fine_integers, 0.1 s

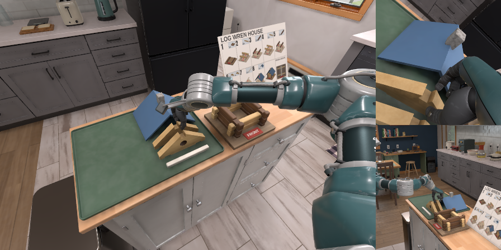R 554 -133 1004, 0 0 -100, 98 19 0, 18, tips 15 24 124, 15 69 126, 6 44 74, -10 40 66, -21 39 60. Base. Head -18 46. Camera 130 -29 1450, 65 -21 -73, -31 -95 0
55392,-13276,100396,-19943,-24205,-3,1754,1526,2400,12444,1523,6947,12555,612,4363,7437,-965,4026,6601,-2142,3923,5975,0,0,0,-3141,8091

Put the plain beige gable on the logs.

55440,-13258,99939,-19953,-24214,-18,1252,1526,2600,12444,1523,6647,12555,612,4263,7437,-967,3986,6546,-2123,3936,5947,-3,10,0,-3152,8090
